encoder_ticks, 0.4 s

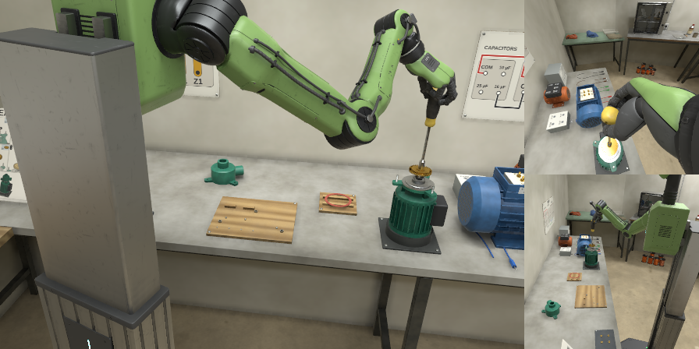R joints 36 38 93 -104 97, 579 -497 419, 51 -2 -86, -20 -98 -9, 24, tips 14 27 124, 24 66 125, 6 66 124, -10 42 57. Torso joints 916. Base. Camera -617 -619 767, 79 40 -46, 46 -89 2
2456,2481,3106,860,3151,24,14,27,124,24,66,125,6,66,124,-10,42,57,916,0,0,2048

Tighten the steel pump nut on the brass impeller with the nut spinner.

2400,2493,3159,910,3240,9,17,46,118,23,58,123,6,58,122,-11,43,56,916,0,0,2048
